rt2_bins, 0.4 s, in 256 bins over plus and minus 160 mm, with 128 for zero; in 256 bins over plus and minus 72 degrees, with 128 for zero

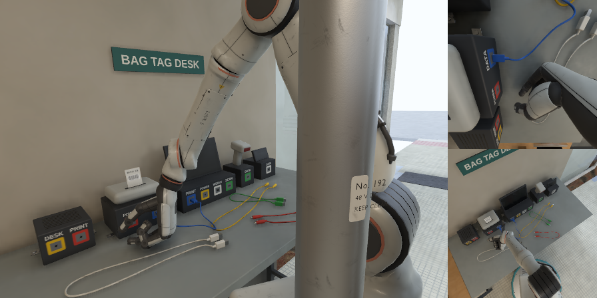R 483 399 895, 15 89 -43, -11 -41 -90, 9, tips 21 45 176, 22 88 178, 8 62 106, -14 57 93, -30 56 84. Base. Camera -209 277 1268, 95 -24 -20, -25 -97 -5

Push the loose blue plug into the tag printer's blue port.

0 157 109 122 110 104 151 238 128 128 128 128 128 128 128 128 128 128 128 128 128 128 128 128 128 128
